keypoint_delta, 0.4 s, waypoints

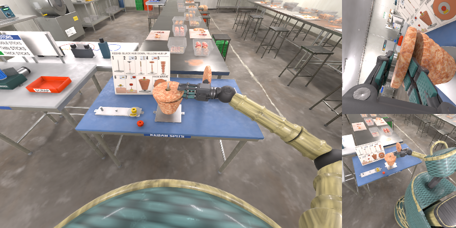R 57 422 571, -98 5 21, 5 100 -2, 33. Base. Head 6 47. Camera 1316, 0 73 68, 100 0 0

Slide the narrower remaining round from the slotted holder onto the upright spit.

R504502499500502499498493499 B500500500
